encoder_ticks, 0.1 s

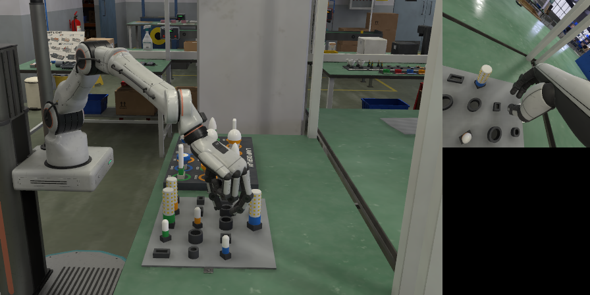R joints 45 42 64 8 48 -47, 664 -505 119, -1 0 -100, 93 -37 -1, 27, tips 21 43 176, 34 91 178, 9 91 177, -14 57 94, -31 56 84. Torso joints 418. Base. Camera 678 -1632 662, -3 95 -32, 100 3 1
2561,2524,2780,2140,2595,1509,27,21,43,176,34,91,178,9,91,177,-14,57,94,-31,56,84,418,0,0,2048

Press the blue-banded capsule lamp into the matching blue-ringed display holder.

2594,2603,2670,2146,2639,1460,28,21,42,176,34,91,178,9,91,177,-14,57,93,-30,56,85,418,0,0,2048
